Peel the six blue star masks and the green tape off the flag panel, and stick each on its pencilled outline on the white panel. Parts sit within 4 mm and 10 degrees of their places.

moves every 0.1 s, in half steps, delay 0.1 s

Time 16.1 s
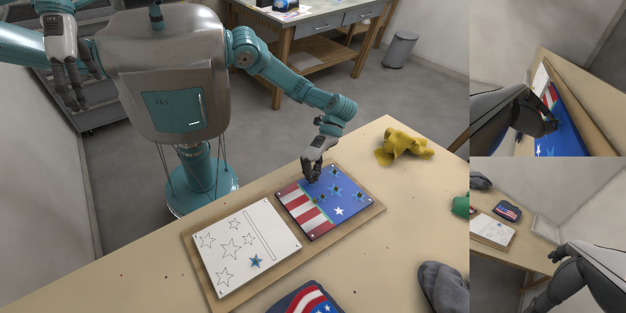C549 R421565356500600500511500401096t515488623i521606624m504606625e348534367 L558643350514590458583512554000t515462625i516444626m506457574e561625446

Lt500495500i500505500
L498498499504500497500t501496498i501505498
L496496496507500490500t501492497i502509497m500500497
L494482495508500488500t501488495i502511495
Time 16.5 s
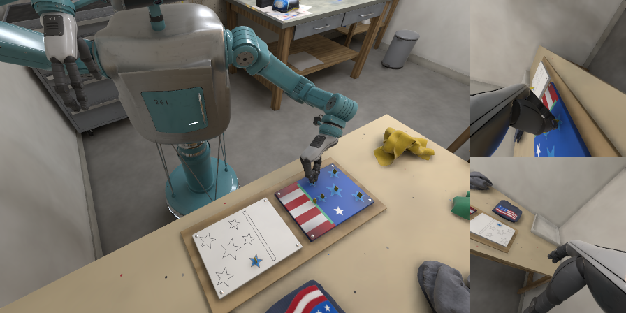C549 R421565356500600500511500401096t515488623i521606624m504606625e348534367 L558642350515590460584510554000t515461625i517449625m506457574e562625446

L495458497t501486495i501508496m500500497
L477452488i501507497m500500497
L442470468499500502500t501487495m500500497
L416488453498500504500t502487495m500500497
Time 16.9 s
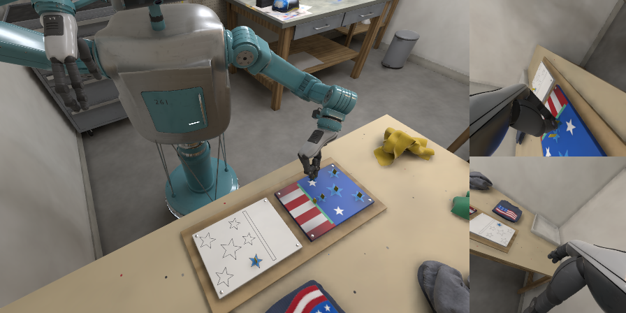C549 R421564356500600500511500401096t515488623i521606624m504606625e348534367 L554635348519591462584505554000t515461625i517451625m507457570e566620442

L404498447
L399500447496502503500i501506497m500500497e492514431
L397500446496502504500e477528421
L397500443i501506497m500500497e465534415
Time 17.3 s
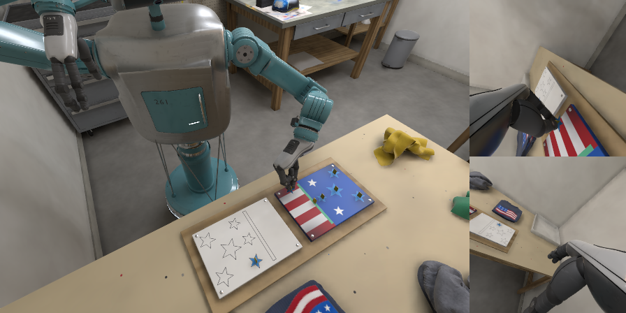C549 R421564356500600500511500401096t515488623i521606624m504606625e348534367 L534634337517591461584507554000t515461624i517451625m507457566e568619430

L397502443496500503500e455536412
L397502443496500504500e446536412
L397502446i501506497m500499498e438534415
L403504448498500504500
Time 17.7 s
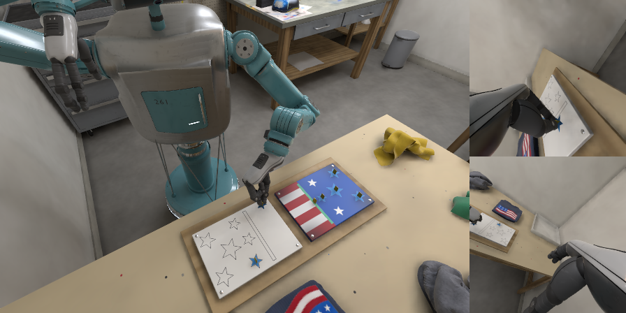C549 R421565356500600500511500401096t515488623i521606624m504606625e348534367 L512635325515590460584510554000t515461624i517451625m507457564e559626412

L413508454498500504500
L438508468
L470504485497502501500
hold
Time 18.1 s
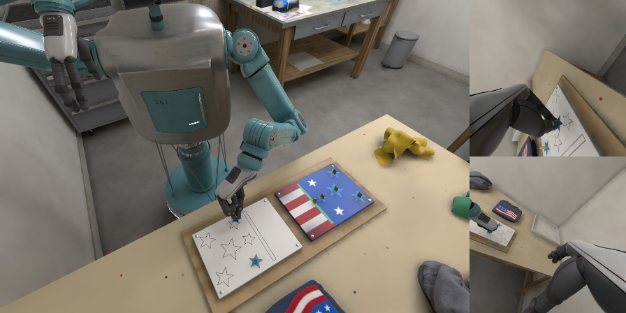C549 R420565355500600500511500401096t515488623i521606624m504606625e348534367 L496636317514590459583511554000t515461624i517451625m507456563e547631398

hold
hold
hold
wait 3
L498520499502492501500
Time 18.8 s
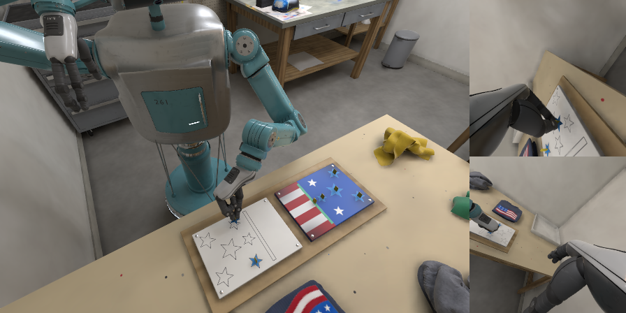C549 R421565356500600500511500401096t515488623i521606624m504606625e348534367 L496636317514590458584512553000t515461624i517451625m507456563e546631398

L496536498502486501500
L496536498502490501500
L498524499
hold
